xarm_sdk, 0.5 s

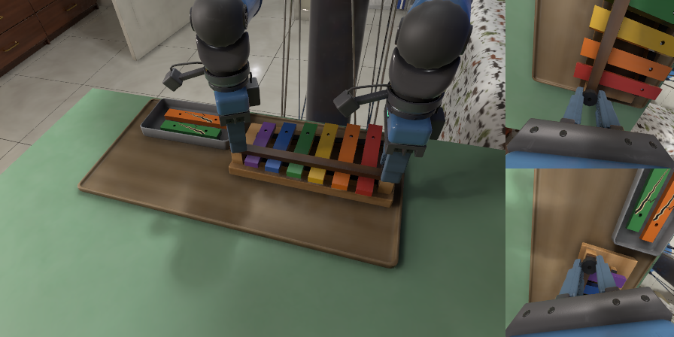R 474 -196 83, 0 0 -100, -96 -29 0, 26. L 526 66 84, 0 0 -100, -100 8 0, 26. Base. Camera 938 -67 515, -67 -15 -73, -14 99 -8
right.set_servo_cartesian([473.8, -195.6, 83.4, -179.8, -0.1, -73.1])
right.set_gripper_position(231)
left.set_servo_cartesian([526.4, 66.3, 83.8, 179.8, -0.1, -94.5])
left.set_gripper_position(232)
base.move(0.0, 0.0, 0.0)

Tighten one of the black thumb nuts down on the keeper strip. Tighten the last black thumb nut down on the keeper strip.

right.set_servo_cartesian([474.5, -195.6, 82.9, -179.8, 0.2, -140.4])
right.set_gripper_position(142)
left.set_servo_cartesian([526.2, 65.9, 83.4, 180.3, 0.1, -161.7])
left.set_gripper_position(143)
